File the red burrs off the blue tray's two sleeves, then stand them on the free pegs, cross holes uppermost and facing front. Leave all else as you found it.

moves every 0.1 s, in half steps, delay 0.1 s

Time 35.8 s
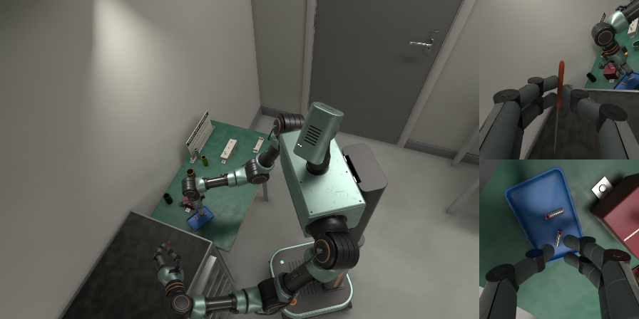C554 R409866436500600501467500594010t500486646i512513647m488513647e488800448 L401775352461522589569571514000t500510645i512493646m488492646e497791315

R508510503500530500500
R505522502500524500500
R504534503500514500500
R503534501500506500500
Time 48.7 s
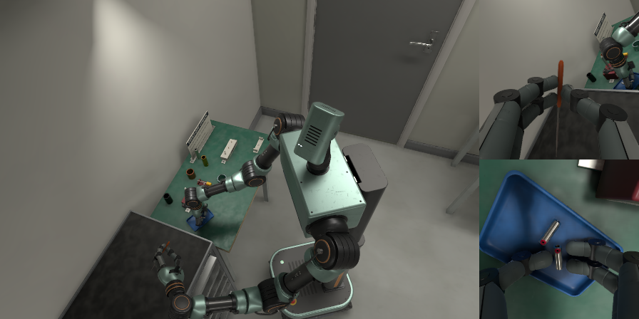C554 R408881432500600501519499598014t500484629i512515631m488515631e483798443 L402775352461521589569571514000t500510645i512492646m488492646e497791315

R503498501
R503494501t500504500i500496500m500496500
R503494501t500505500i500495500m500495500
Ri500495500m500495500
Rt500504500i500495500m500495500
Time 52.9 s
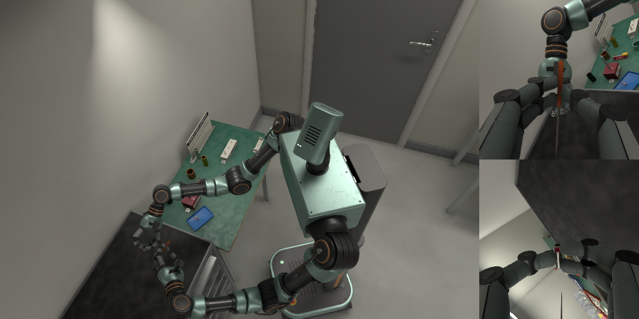C554 R370803359463550422566574516002t500489630i512509631m488509631e468783424 L401775352461522589569571514000t500510645i512492646m488492646e498791315

R513504468491500491500
hold
R503498501
hold
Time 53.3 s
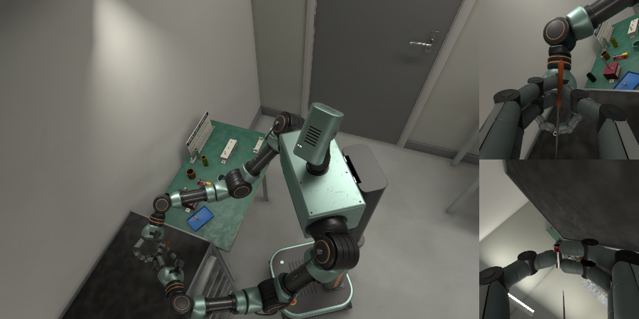C554 R372804353466548419570571513002t500489630i512509631m488509631e468783422 L401775352461521589569571514000t500510645i512492646m488492646e498791315

hold
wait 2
R504496503
hold
hold
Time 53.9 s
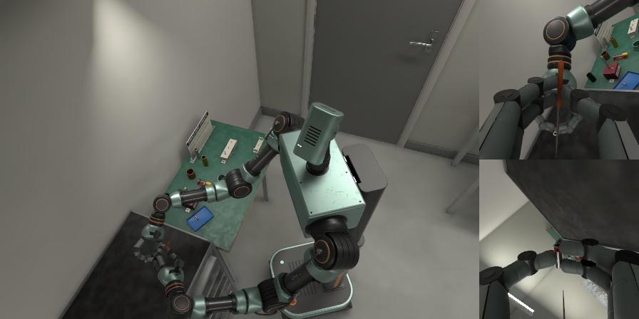C554 R372804353466548419569571513002t500489630i512509631m488509631e469783423 L401775352461521589569571514000t500510645i512492646m488492646e498791315

hold
L495502521i500513494m500510496
Rt500508495 L486506541
L478508561501502502500
R502496504 L475510572
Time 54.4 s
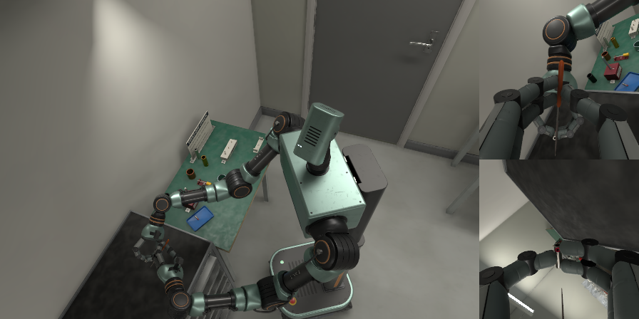C554 R372804353466548419569571513002t500489630i512509631m488509631e469783423 L399776357461521589569571514000t500510645i512492646m488492646e495791321

L476510567498502501500
L481508553498502501500
L491504530
hold
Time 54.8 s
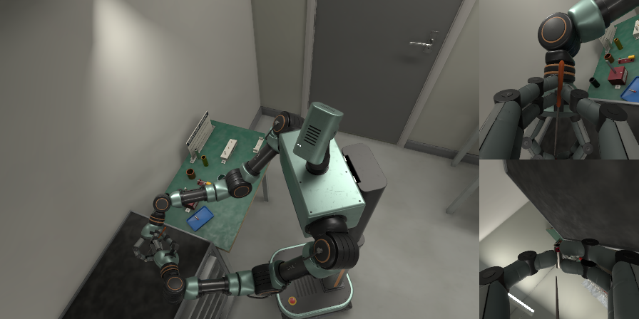C554 R372804354466548419570571513002t500489630i512509631m488509631e468783423 L394778369462521590569572512000t500510645i512492646m488492646e492789328

hold
hold
hold
hold
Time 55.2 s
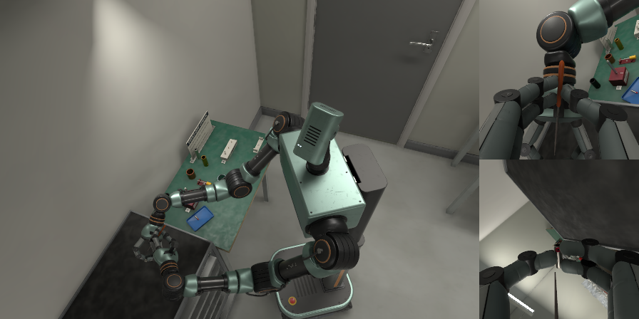C554 R372804353466548419570571513002t500489630i512509631m488509631e469783423 L394779370462521590569572512000t500510645i512492646m488492646e492789329

L501502497
L501506493
L499508489
L496510488
R503498501 L495510491
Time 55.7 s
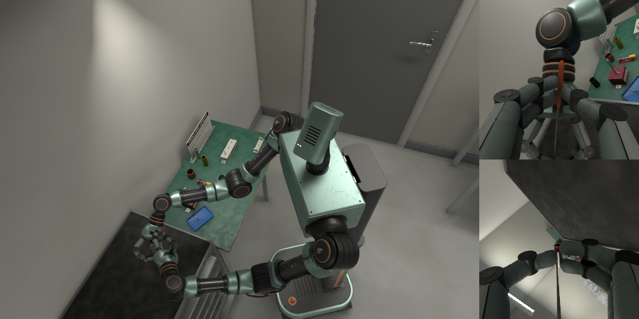C554 R372804353466548419570571513002t500489630i512509631m488509631e468783423 L393781368462521590569572512000t500510645i512492646m488492646e492789327

L495508494
L495506496
L496502497
L499502498
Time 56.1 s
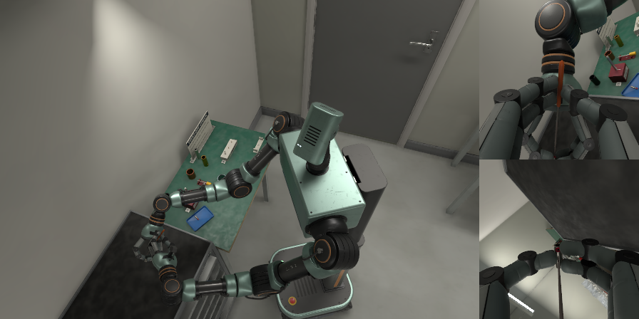C554 R372804353466548419570571513002t500489630i512509631m488509631e468783423 L392783367462521590569572512000t500510645i512492646m488492646e491788326

L499500498
L499502498
hold
L502502499
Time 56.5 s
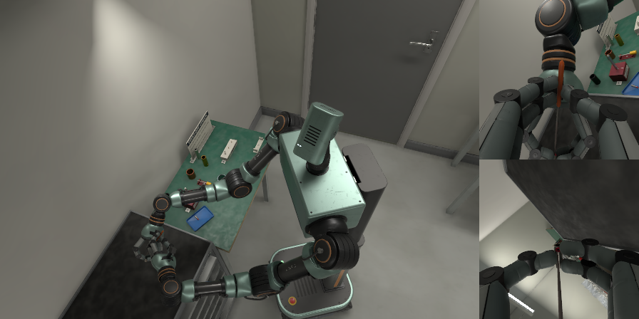C554 R372804353466548419569571513002t500489630i512509631m488509631e468783423 L391783366462521590569572512000t500510645i512492646m488492646e490787326

L502500499
hold
hold
L503498501
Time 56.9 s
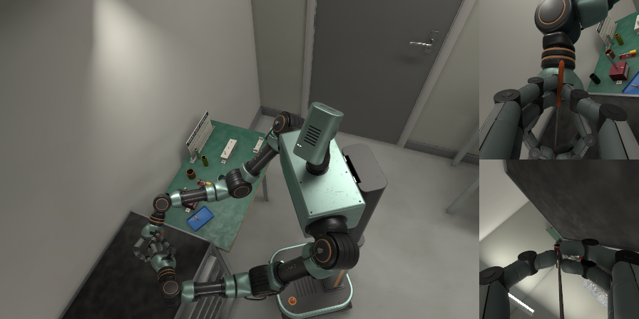C554 R372804353466548419570571513002t500489630i512509631m488509631e468783423 L391784366462521590569572512000t500510645i512492646m488492646e490787326

hold
hold
hold
L502498499
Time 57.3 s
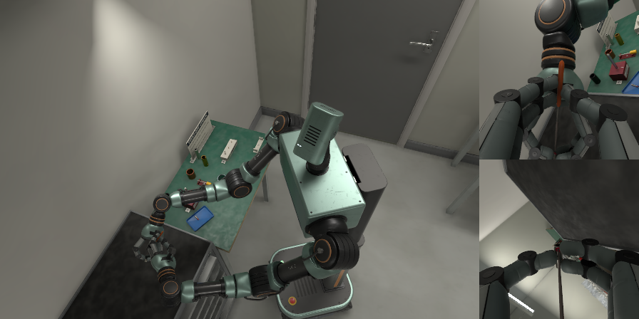C554 R372804353466548419570571513002t500489630i512509631m488509631e468783423 L391784366462521590569572512000t500510645i512492646m488492646e490787326

hold
hold
hold
L499496503
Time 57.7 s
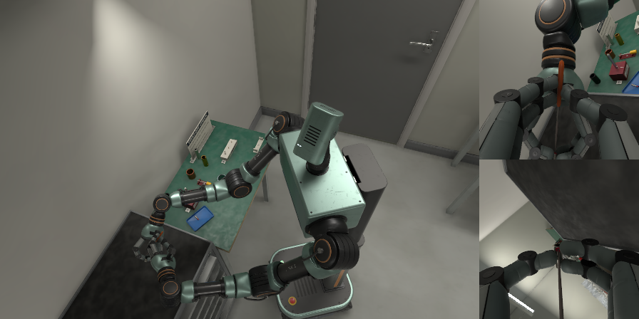C554 R372804353466548419570571513002t500489630i512509631m488509631e468783423 L391784366462521590569572512000t500510645i512492646m488492646e490787325

L496494505
L496492505
L496494502
L500494500
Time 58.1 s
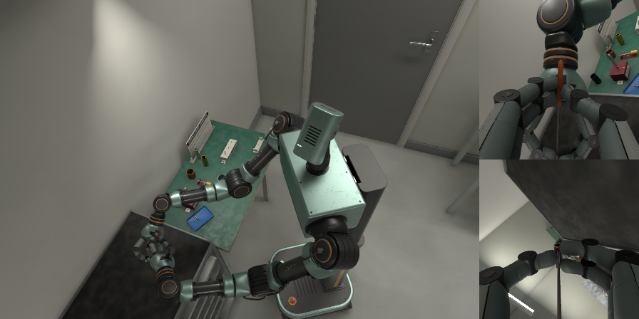C554 R372804353466548419569571513002t500489630i512509631m488509631e468783423 L389783367462521590569571512000t500510645i512492646m488493646e489786326

L504494500
L506496499
hold
L504498498
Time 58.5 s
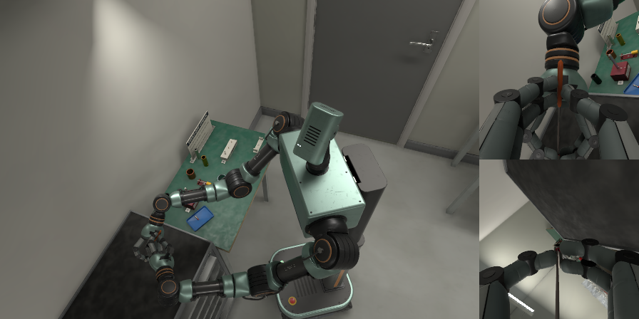C554 R372804353466548419569571513002t500489630i512509631m488509631e468783423 L389783366462521590569571512000t500510645i512492646m488493646e489786326

L503498496
L507502496
L511506499
L514510501
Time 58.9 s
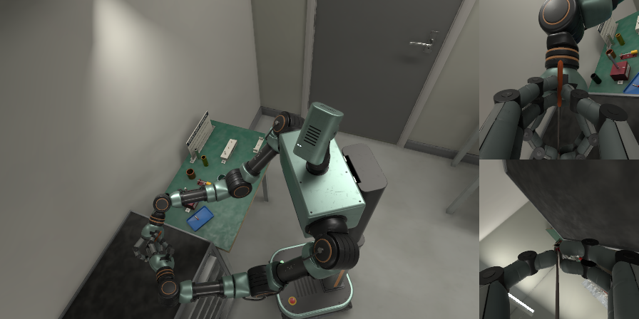C554 R372804353466548419570571513002t500489630i512509631m488509631e468783423 L390783366462521590569571512000t500510645i512492646m488492646e490787325

L514508504
L510506506
Li500512494m500512494
L502498504
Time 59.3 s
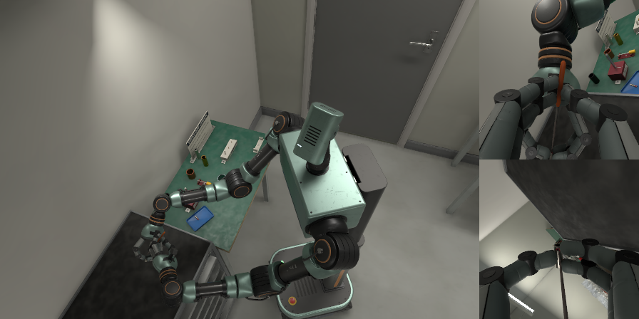C554 R372804353466548419569571513002t500489630i512509631m488509631e468783423 L392785366462521590569572512000t500510645i512493646m488492647e492788326

L502498504
L500498504
hold
L496494502
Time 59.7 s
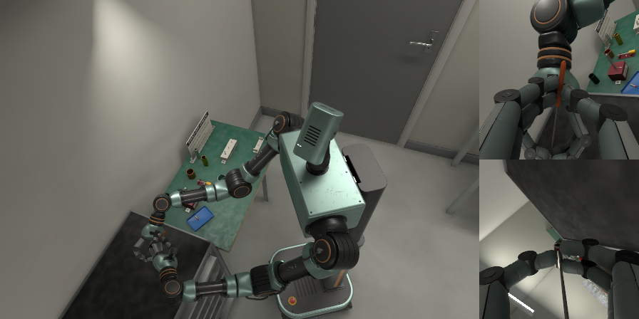C554 R372804353466548419570571513002t500489630i512509631m488509631e468783423 L391785367462521590569572512000t500510645i512493646m488492646e491788326

L494490501
L491486500
L493486499
L498490496
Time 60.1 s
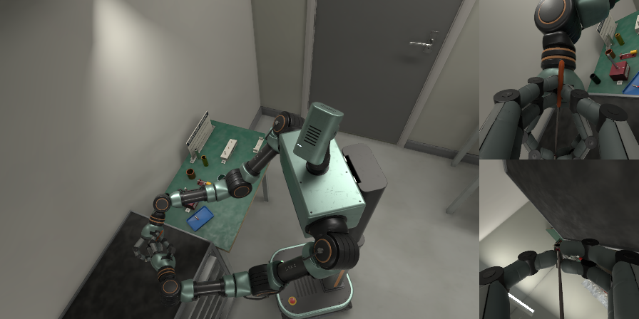C554 R372804353466548419570571513002t500489630i512509631m488509631e468783423 L390783367462521590569572512000t500510645i512492646m488492646e489786326

L504494498m500510496
L506496499
L504496498
hold
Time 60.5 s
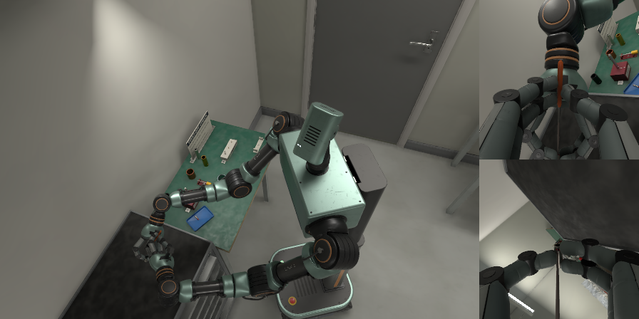C554 R372804353466548419569571513002t500489630i512509631m488509631e468783423 L390783366462521590569571512000t500510645i512492646m488493646e489786326

L503498496
L508504498
L512508501
L514508501
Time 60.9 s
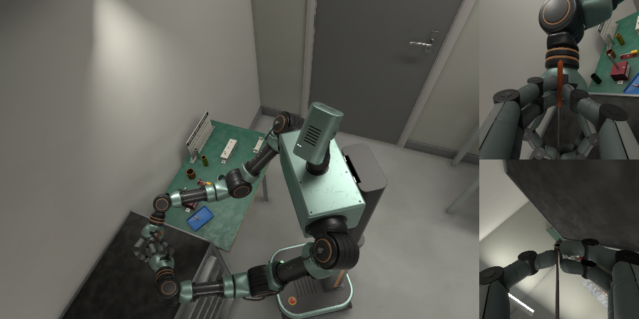C554 R372804353466548419570571513002t500489630i512509631m488509631e468783423 L390783366462521590569571512000t500510645i512492646m488492646e490787325

L513508502
L509506504
L505500506
hold
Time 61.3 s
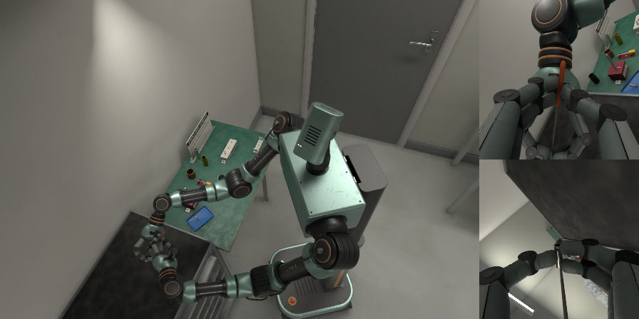C554 R372804353466548419570571513002t500489630i512509631m488509631e468783423 L392785366462521590569572512000t500510645i512493646m488492646e492788326

L502498504
hold
L499498503i500511495m500512495
L496494502
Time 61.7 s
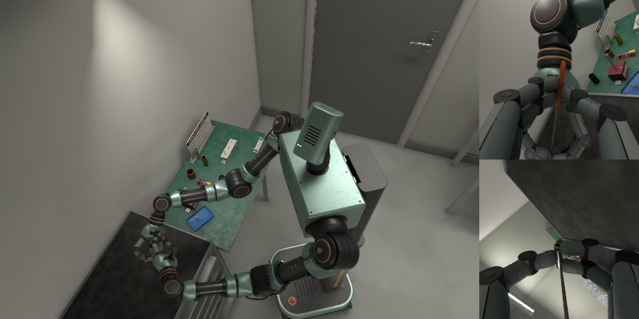C554 R372804353466548419570571513002t500489630i512509631m488509631e468783423 L392785367462521590569572512000t500510645i512493646m488492646e491788326

L494490501
L496490497
L500494496
L504496495
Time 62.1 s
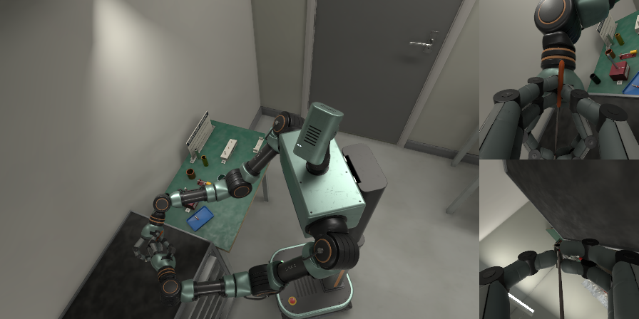C554 R372804353466548419570571513002t500489630i512509631m488509631e468783423 L390784367462521590569571512000t500510645i512493646m488492646e490787326

hold
hold
hold
L504502503
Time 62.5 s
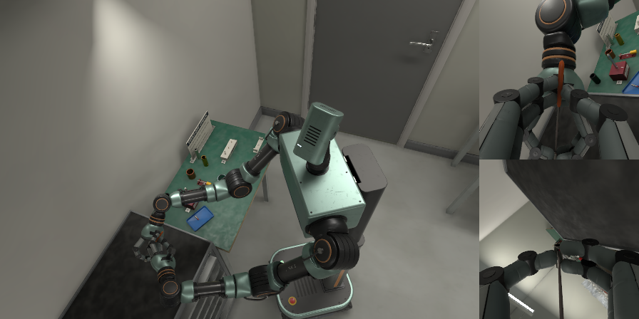C554 R372804353466548419569571513002t500489630i512509631m488509631e468783423 L391784366462521590569572512000t500510645i512493646m488492646e490787326

L508504503
L511506503
L510504502
hold
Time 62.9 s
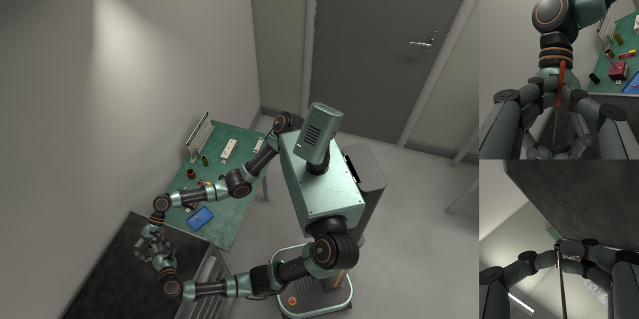C554 R372804353466548419570571513002t500489630i512509631m488509631e468783423 L392785366462521590569572512000t500510645i512493646m488492647e491788326

L504498503
L502498504
L503498505
L502498504
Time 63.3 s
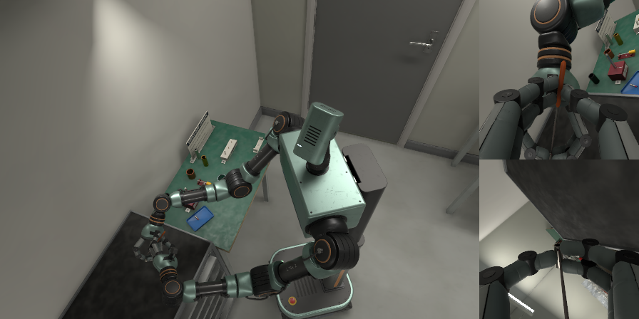C554 R372804353466548419570571513002t500489630i512509631m488509631e468783423 L392785367462521590569572512000t500510645i512493646m488492647e492788326

L502498499
Rt500508494i500495498m500495498 L499494498
L496492497
L497492499
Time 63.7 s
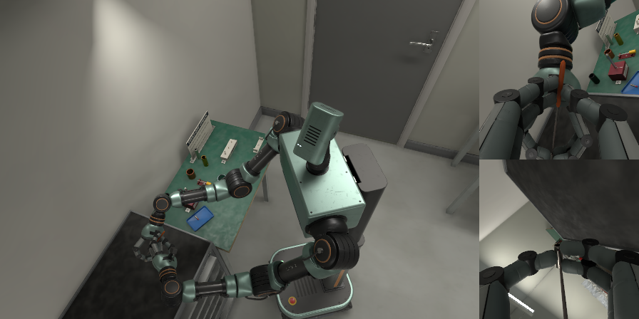C554 R372804353466548419570571513002t500490630i512509631m488509631e468783423 L391784367462521590569572512000t500510645i512493646m488492647e491788326

L499492498
hold
L503496501
hold
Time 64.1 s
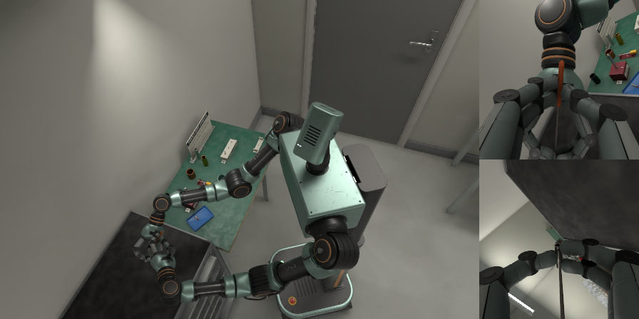C554 R372804353466548419569571513002t500490630i512509631m488509631e468783423 L391784366462521590569571512000t500510645i512493646m488492646e490787326

hold
hold
L505500502
L508504503
L510504502
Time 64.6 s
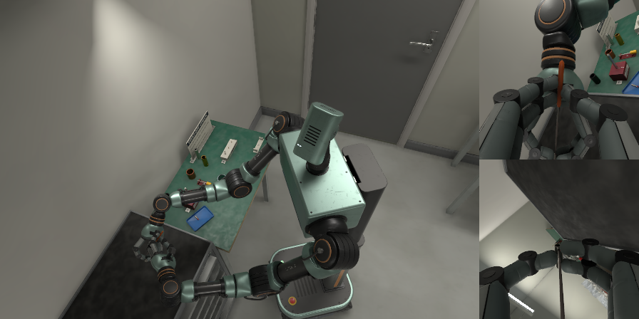C554 R372804353466548419570571513002t500490629i512509631m488509631e468783423 L391784366462521590569572512000t500510645i512493646m488492646e490787326

L509502500
L507500501
L504498503
L502498504
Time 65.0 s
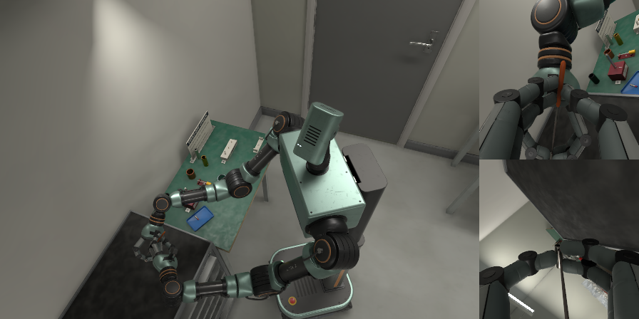C554 R372804353466548419570571513002t500490629i512509631m488509631e468783423 L392785366462521590569572512000t500510645i512493646m488492647e492788326

L502498504
Lm500513494
L502498499
L499496498
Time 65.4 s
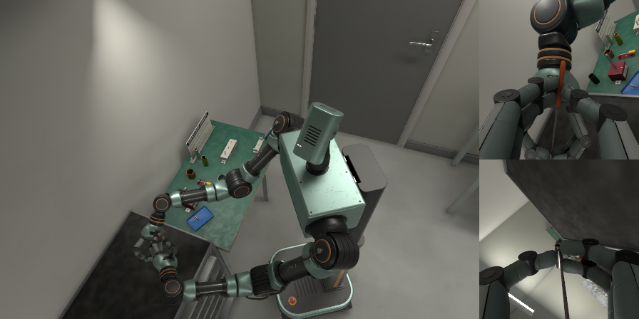C554 R372804353466548419570571513002t500490629i512509631m488509631e468783423 L392785367462521590569572512000t500510645i512493646m488492647e491788326

L496492497
L497492499
L497492499
hold
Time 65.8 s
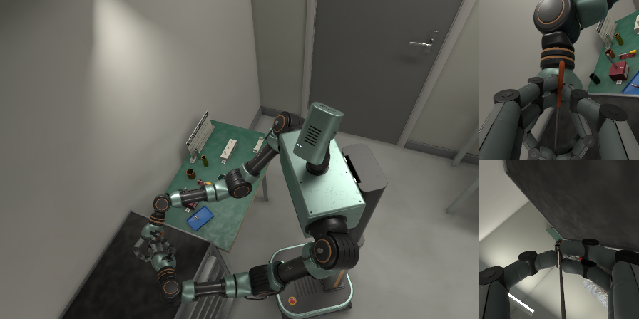C554 R372804353466548419570571513002t500490629i512509631m488509631e468783423 L391784366462521590569572512000t500510645i512493646m488492646e491787326

hold
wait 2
L505502502
L508504503
L510504502
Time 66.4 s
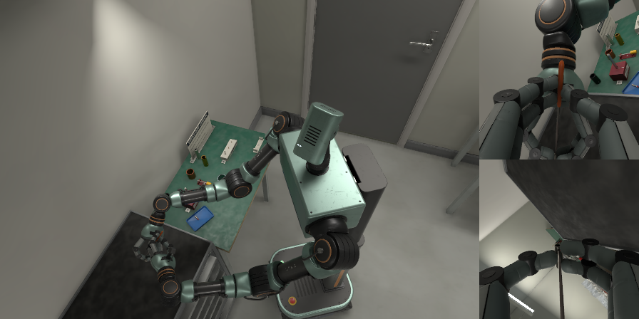C554 R372804353466548419569571513002t500490629i512509631m488509631e468783423 L391784366462521590569572512000t500510645i512493646m488492646e490787326

L509502500
L507500501
Rt500507495i500494497m500494497 L506498503i500510496
L503498505
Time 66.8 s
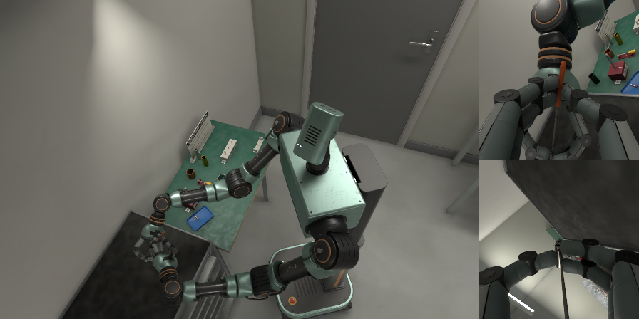C554 R372804353466548419570571513002t500490629i512509631m488509631e468783423 L392785367462521590569572512000t500510645i512493646m488492646e492788326

hold
L501498502
L502498499
L499496498
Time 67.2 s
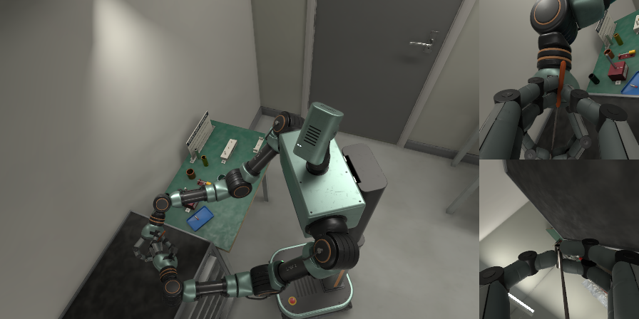C554 R372804353466548419570571513002t500490629i512509631m488509631e468783423 L392785367462521590569572512000t500510645i512493646m488492646e491788326

L496492497
L496490497
hold
L501496502
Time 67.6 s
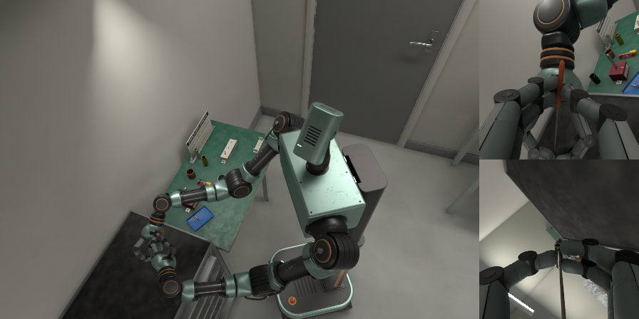C554 R372804353466548419570571513002t500490629i512509631m488509631e468783423 L391784366462521590569572512000t500510645i512493646m488492646e490787326

hold
hold
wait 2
L504496500
L506496499
